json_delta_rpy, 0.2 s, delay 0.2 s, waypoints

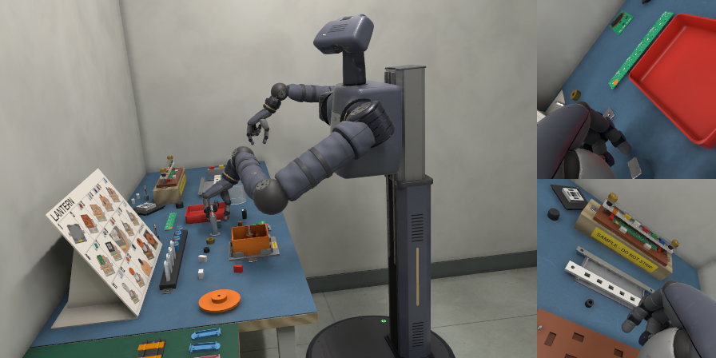R 340 -490 192, 0 0 -100, 98 -17 0, 20, tips 15 23 124, 15 72 125, 6 44 74, -10 40 66, -21 39 59. L 521 -27 36, 2 14 -99, -98 18 0, 20, tips 15 -22 125, 15 -71 126, 6 -44 74, -10 -40 66, -21 -39 60. Base. Camera 432 1473 555, -6 -96 -26, -99 8 -9

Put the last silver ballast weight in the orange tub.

{"right": {"position": {"x": -0.4, "y": -0.6, "z": 0.4}, "rotation": {"roll": -0.2, "pitch": 0.2, "yaw": 0.0}, "grip": 0.19, "thumb": {"thumb_x": 0.2, "thumb_y": 0.3, "thumb_z": 0.0}, "index": {"index_x": -0.5, "index_y": -1.3, "index_z": 0.0}, "middle": {"middle_x": -0.1, "middle_y": 0.2, "middle_z": 0.3}, "ring": {"ring_x": 0.0, "ring_y": 0.1, "ring_z": 0.0}, "little": {"little_x": 0.0, "little_y": 0.1, "little_z": 0.0}}, "left": {"position": {"x": 0.5, "y": -0.7, "z": -7.9}, "rotation": {"roll": -0.1, "pitch": -0.2, "yaw": 0.0}, "grip": 0.03, "thumb": {"thumb_x": 0.5, "thumb_y": -11.0, "thumb_z": 0.0}, "index": {"index_x": 0.5, "index_y": 11.4, "index_z": 0.0}, "middle": {"middle_x": -0.1, "middle_y": -0.3, "middle_z": 0.1}, "ring": {"ring_x": -0.2, "ring_y": 0.1, "ring_z": 0.2}, "little": {"little_x": 0.2, "little_y": 0.0, "little_z": 0.1}}, "base": {"forward": 0.0, "left": 0.0, "turn_left": -0.1}}
